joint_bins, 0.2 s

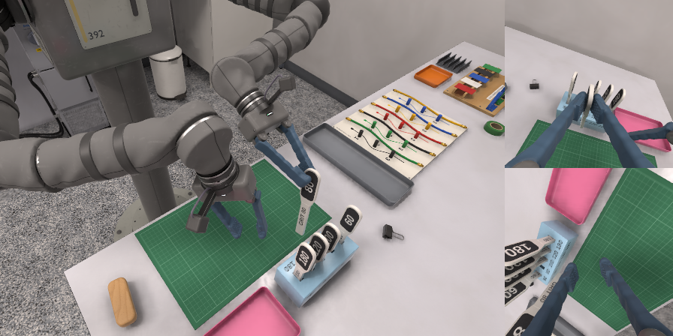R joints 69 18 -65 81 92 -102 -43, 652 -22 126, 26 22 -94, -72 -60 -34, 38. L joints 82 33 -95 112 45 -97 -50, 671 103 216, 90 4 -43, 11 -99 13, 7. Camera 873 -235 650, -49 46 -74, 65 76 5

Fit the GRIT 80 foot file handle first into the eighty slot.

127 132 129 130 129 128 126 78 139 128 127 111 143 153 89 0
